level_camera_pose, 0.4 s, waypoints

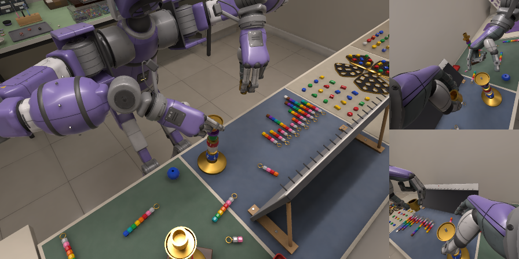R 17 438 435, 47 71 53, 75 0 -66, 55, tips 15 -2 125, 15 94 126, 6 43 74, -10 41 66. L 124 386 518, -1 100 0, -11 0 99, 22, tips 15 -27 124, 24 -64 125, 6 -64 125, -10 -42 56. Base. Camera 666, -2 74 68, 100 3 0
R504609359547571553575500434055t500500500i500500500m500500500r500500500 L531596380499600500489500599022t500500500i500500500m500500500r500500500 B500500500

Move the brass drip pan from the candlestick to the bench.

L536595383500600500535500594007t501491498i499504499m501505498r500500501
